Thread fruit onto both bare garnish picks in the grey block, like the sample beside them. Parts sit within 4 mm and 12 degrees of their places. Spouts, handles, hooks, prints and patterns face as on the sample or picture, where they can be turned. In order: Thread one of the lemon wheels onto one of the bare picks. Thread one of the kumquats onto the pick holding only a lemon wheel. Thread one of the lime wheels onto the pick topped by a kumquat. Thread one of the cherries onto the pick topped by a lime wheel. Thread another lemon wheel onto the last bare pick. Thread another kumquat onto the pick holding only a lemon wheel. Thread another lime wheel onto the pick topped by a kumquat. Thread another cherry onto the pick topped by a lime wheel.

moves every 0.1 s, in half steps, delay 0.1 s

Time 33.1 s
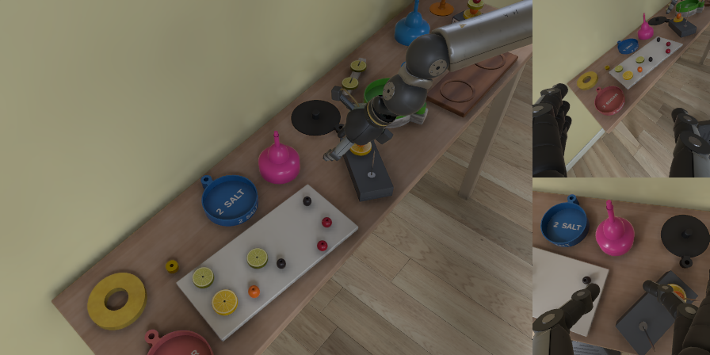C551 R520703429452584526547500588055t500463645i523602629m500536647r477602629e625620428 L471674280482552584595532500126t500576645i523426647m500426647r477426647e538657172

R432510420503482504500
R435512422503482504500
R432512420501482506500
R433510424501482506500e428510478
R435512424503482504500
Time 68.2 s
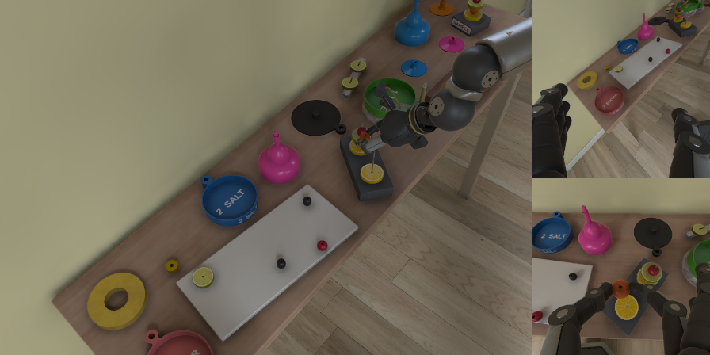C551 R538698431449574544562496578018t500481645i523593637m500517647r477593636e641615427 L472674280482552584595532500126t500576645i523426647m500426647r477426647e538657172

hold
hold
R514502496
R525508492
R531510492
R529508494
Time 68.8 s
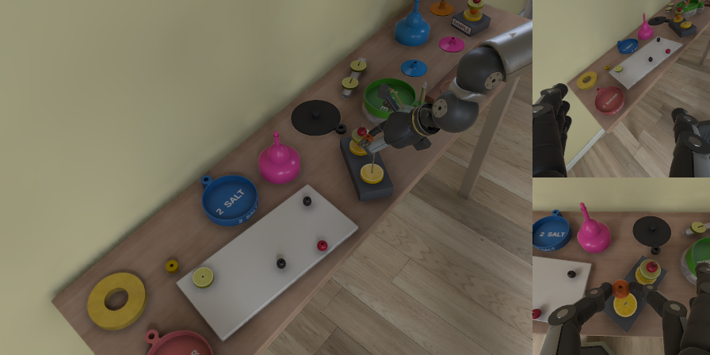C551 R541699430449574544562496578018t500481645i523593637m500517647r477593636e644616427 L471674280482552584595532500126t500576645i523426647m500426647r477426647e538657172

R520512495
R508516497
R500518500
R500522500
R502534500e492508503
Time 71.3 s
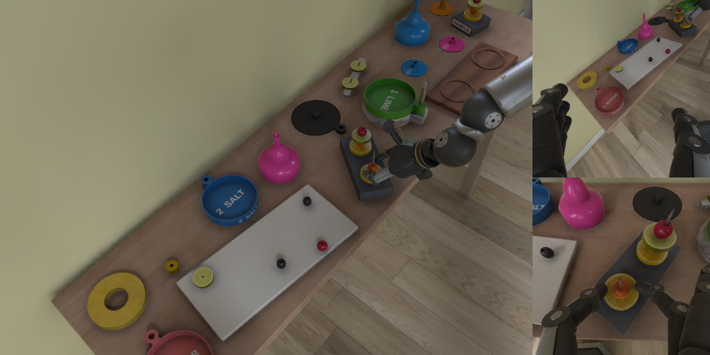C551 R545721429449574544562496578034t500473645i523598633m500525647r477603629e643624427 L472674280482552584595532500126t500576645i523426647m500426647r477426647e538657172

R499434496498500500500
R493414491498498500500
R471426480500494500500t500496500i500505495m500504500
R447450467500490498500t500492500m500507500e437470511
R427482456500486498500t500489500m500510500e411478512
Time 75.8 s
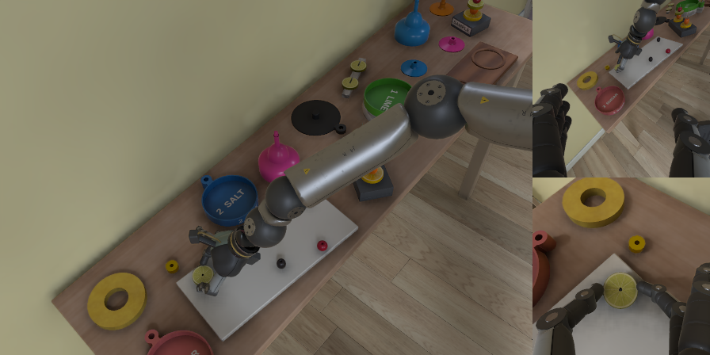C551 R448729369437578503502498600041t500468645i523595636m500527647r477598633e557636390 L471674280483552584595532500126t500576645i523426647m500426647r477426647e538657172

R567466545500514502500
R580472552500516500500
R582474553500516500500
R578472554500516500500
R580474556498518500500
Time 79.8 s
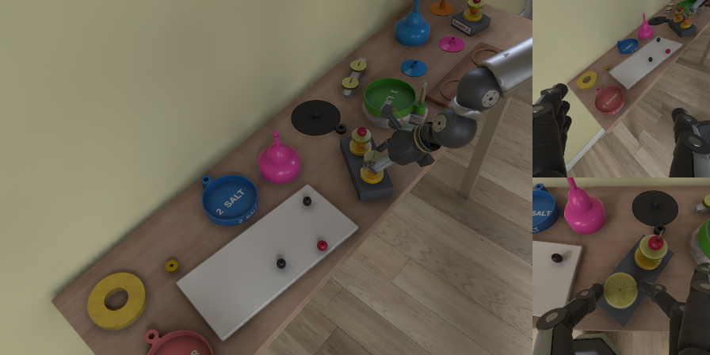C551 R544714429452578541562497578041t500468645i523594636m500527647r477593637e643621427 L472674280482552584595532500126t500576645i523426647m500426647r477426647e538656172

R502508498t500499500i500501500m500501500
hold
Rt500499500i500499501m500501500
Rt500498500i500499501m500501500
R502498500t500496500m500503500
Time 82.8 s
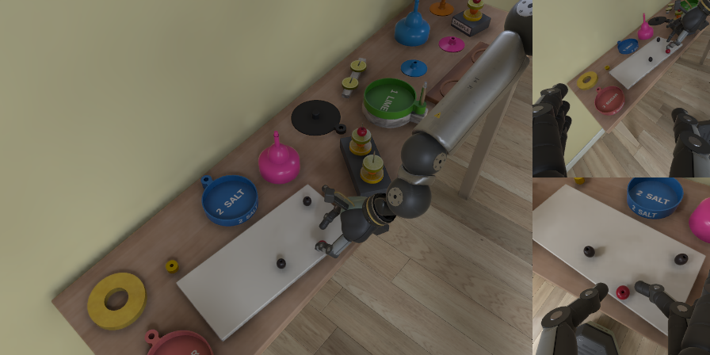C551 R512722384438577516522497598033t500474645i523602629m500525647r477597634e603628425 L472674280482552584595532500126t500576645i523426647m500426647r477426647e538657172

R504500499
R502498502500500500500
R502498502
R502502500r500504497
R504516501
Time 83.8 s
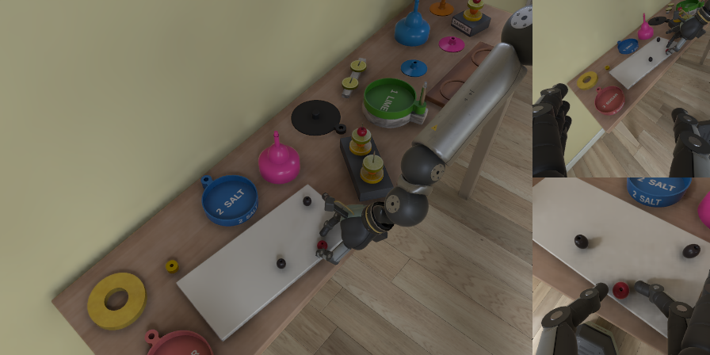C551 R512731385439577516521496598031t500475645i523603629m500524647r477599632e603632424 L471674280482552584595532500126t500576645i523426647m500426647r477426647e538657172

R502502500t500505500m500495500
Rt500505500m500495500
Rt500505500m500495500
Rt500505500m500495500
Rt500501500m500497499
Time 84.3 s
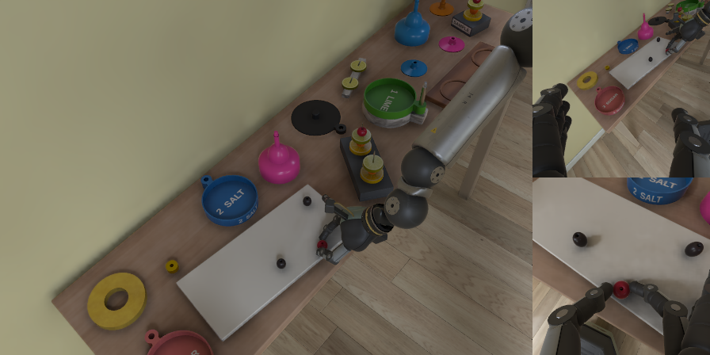C551 R512731385439577516521496598018t500481645i523603629m500518647r477598633e603633424 L472674280482552584595532500126t500576645i523426647m500426647r477426647e538657172

Rt500502499i500498502m500495498r500502498
R502496502t500503499i500497503m500493498r500501499
R504484501t500504499i500496503r500500499
R505466503500502500500i500497503m500495499r500501500
R510442515500508500500
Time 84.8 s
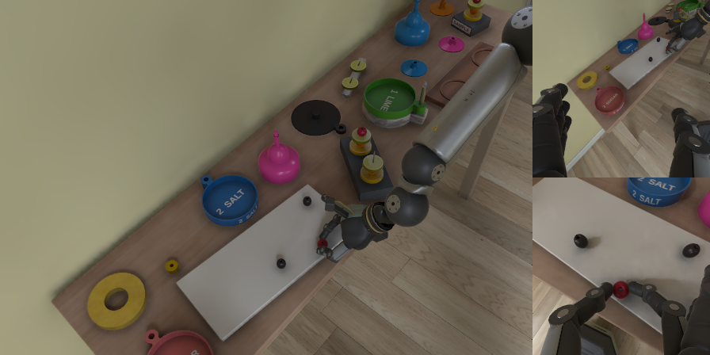C551 R513729385439577516521496598017t500481645i523599633m500516647r477596635e603632424 L471674280482552584595532500126t500576645i523426647m500426647r477426647e538657172

R518424526500514500500i500496503
R525416537500518500500i500497502r500499501
R528412543500520500500m500495498r500497502e524446511
R529416549500522500500i500497502r500497502e521444507
R532426556500522500500r500499500
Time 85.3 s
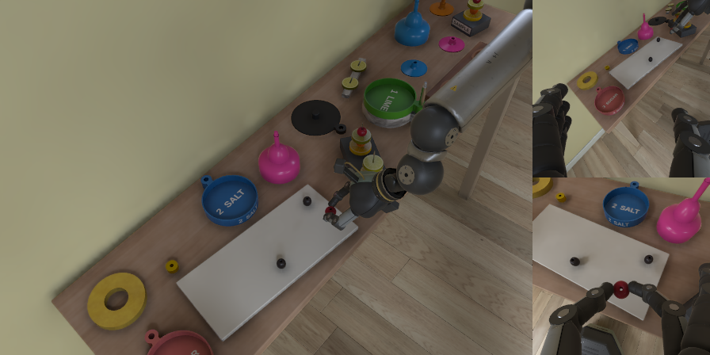C551 R518708394441577525535497593016t500481645i523595635m500516647r477595635e609621427 L472674280482552584595532500126t500576645i523426647m500426647r477426647e538657172

R540448569500522500500r500498501
R550470582500522500500
R552488586500520500500
R553496590500518500500
R550498588500516500500
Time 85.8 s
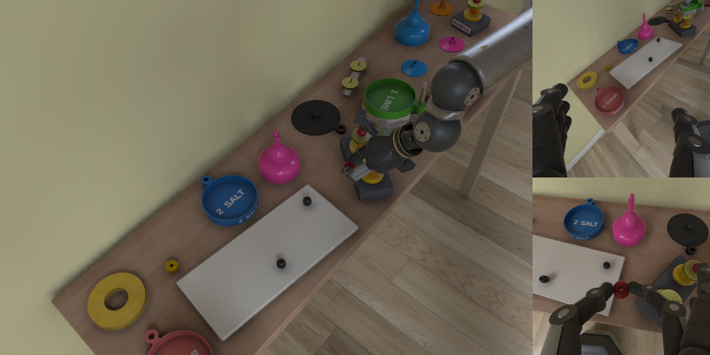C551 R529698415447577536553497585016t500481645i523593637m500516647r477593637e625615428 L472674280483552584595532500126t500576645i523426647m500426647r477426647e538657172

R547498580502516500500e560498496
R536498560502512500500
R523498537500508500500
R513498518
hold
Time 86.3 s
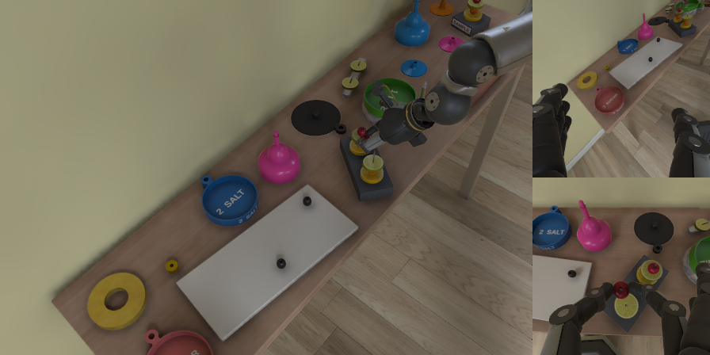C551 R539698432452577541562497578016t500481645i523593637m500516647r477593637e640615427 L472674280482552584595532500126t500576645i523426647m500426647r477426647e538657172

hold
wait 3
R502500498
hold
hold
hold
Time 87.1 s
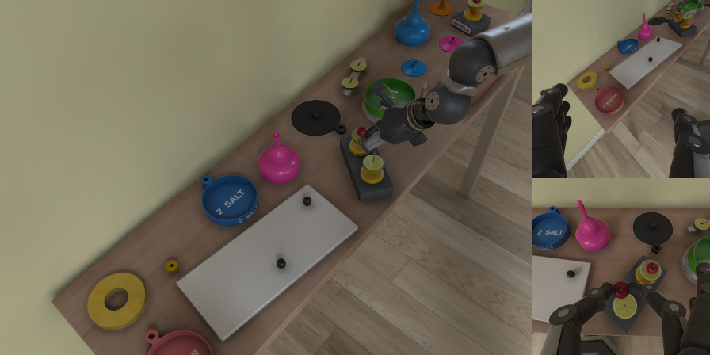C551 R539699432452577541562497578016t500481645i523593637m500516647r477593637e641615427 L472674280482552584595532500126t500576645i523426647m500426647r477426647e538657172

R511502494
R521506489
R526508486
R526508486
R517512492
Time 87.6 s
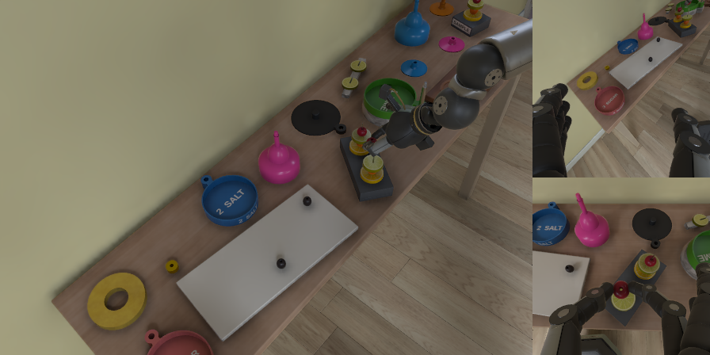C551 R543700430452577541562497578016t500481645i523593637m500516647r477593637e644616427 L472674280482552584595532500126t500576645i523426647m500426647r477426647e538657172

R505514495
R502518500
R502520500
R502528498
R502536498
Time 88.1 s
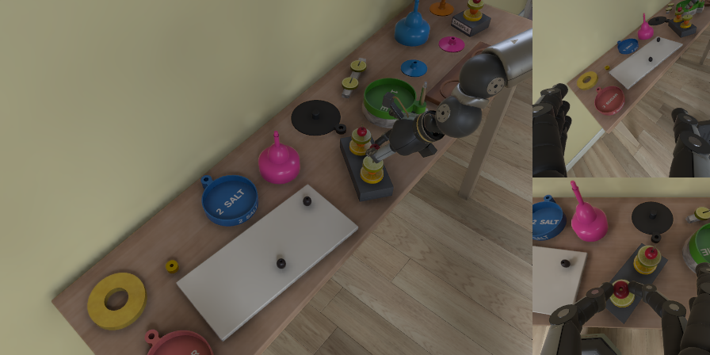C551 R544705429452577541562497578016t500481645i523593637m500516647r477593637e645618427 L472674280482552584595532500126t500576645i523426647m500426647r477426647e538657172

R502536500
R502530500t500503499m500497499
R502518500t500501500m500499500
R502508500t500499500m500501500
hold
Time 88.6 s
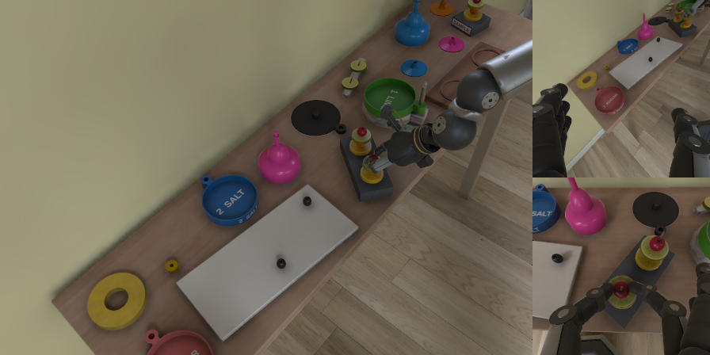C551 R544713429452577541562497578017t500481645i523593637m500517647r477593637e644622427 L472674280482552584595532500126t500576645i523426647m500426647r477426647e538657172

Rt500499500m500501500
Rt500498500
Rt500496500m500503500
Rt500494500i500503498m500506500r500503498
Ri500506495m500506500r500506495
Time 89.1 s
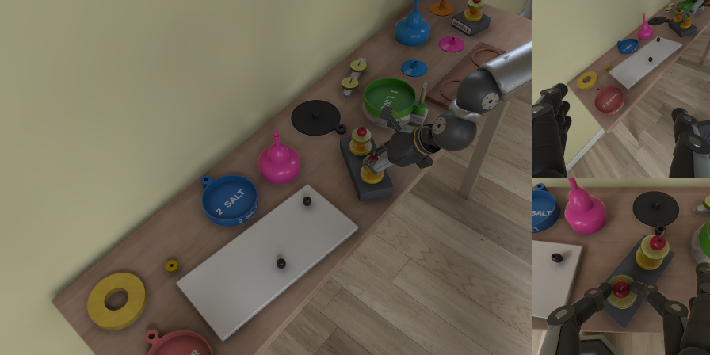C551 R544713429452577541562497578023t500478645i523593637m500519647r477593637e644622427 L472674280482552584595532500126t500576645i523426647m500426647r477426647e538657172

Ri500507494r500508494
Ri500506495
Ri500505496r500504497
R502494500r500502498
R502488500
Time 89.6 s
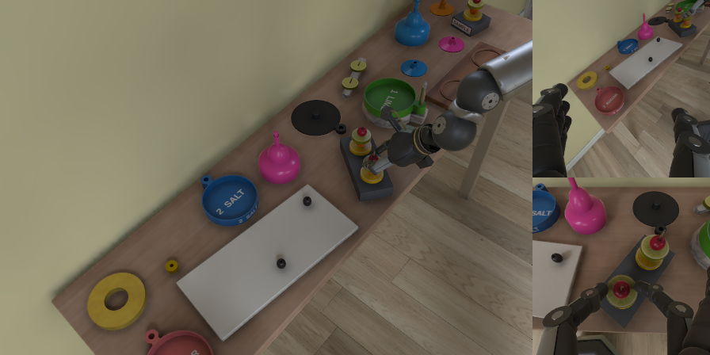C551 R544713429452577541562497578032t500474645i523601630m500524647r477601630e644622427 L472674280482552584595532500126t500576645i523426647m500426647r477426647e538657172

R502476500r500501499
R504460497e502476502
R514434496t500496499m500504499e516468498
R527416494t500493499m500507499
R549418491t500490500m500510500
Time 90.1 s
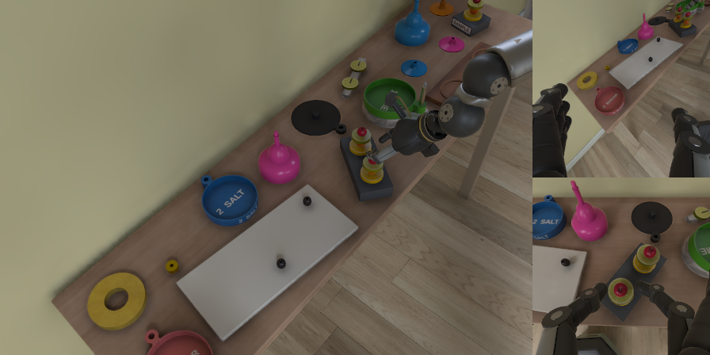C551 R546702429451577541562497579035t500473645i523602629m500526647r477602629e646617426 L472674280482552584595532500126t500576645i523426647m500426647r477426647e538657172

R565426487t500488500m500511500
R557448488t500488500m500512500
R539466493t500490500m500510500
R518486498m500506500
hold
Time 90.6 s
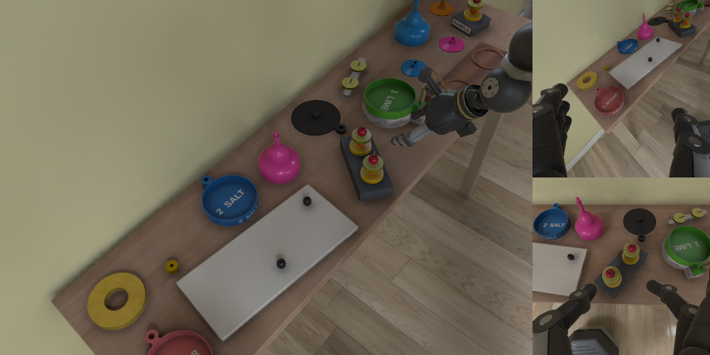C551 R559687426451577541562497578065t500458645i523602629m500541647r477602629e662616421 L472674280482552584595532500126t500576645i523426647m500426647r477426647e537657172

hold
hold
hold
hold
hold
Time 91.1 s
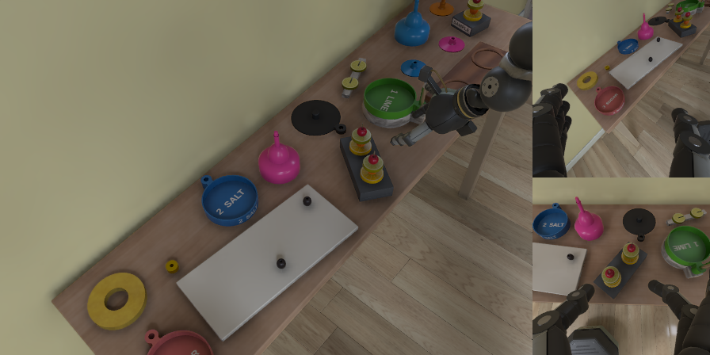C551 R558687427452577541562497578068t500456645i523602629m500543647r477602629e663616421 L472674280482552584595532500126t500576645i523426647m500426647r477426647e537657172

hold
hold
hold
hold
hold
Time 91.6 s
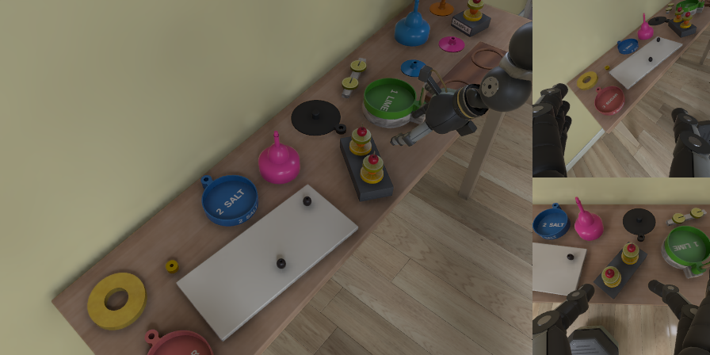C551 R558687427452577541562497578068t500456645i523602629m500543647r477602629e663615421 L472674280482552584595532500126t500576645i523426647m500426647r477426647e537657172

hold
hold
hold
hold
hold
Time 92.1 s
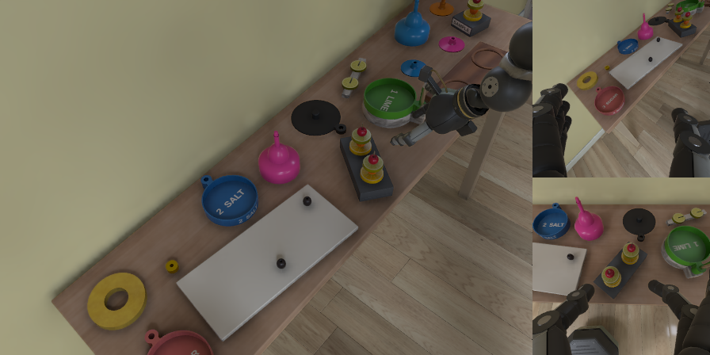C551 R558687427452577541562497578068t500456645i523602629m500543647r477602629e663616421 L472674280482552584595532500126t500576645i523426647m500426647r477426647e537657172

done
